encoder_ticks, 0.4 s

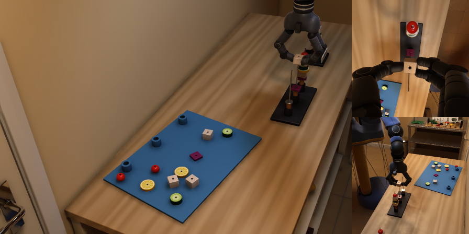R joints 8 134 -85 89 -16 44 -65, 85 -1064 177, 0 0 -100, -84 55 0, 24, tips 0 -25 158, 15 22 160, -15 21 159. Torso joints 672. Base. Camera 545 177 897, -3 -81 -58, -99 9 -8
2137,3573,1076,3058,1869,2554,1312,24,0,-25,158,15,22,160,-15,21,159,672,0,0,2048

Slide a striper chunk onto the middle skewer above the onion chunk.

2145,3531,1066,3057,1877,2511,1317,9,0,-22,157,15,20,159,-15,19,159,672,0,0,2048
